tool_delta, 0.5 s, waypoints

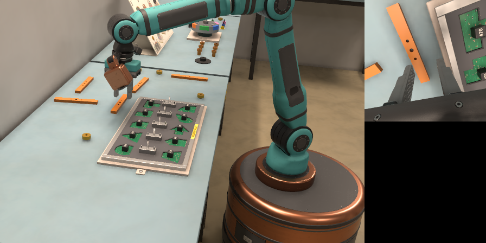R -167 594 1383, 0 100 0, 96 0 -28, 37. Camera 647, 3 44 90, 100 -6 0

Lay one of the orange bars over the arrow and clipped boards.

R522479514500500487500
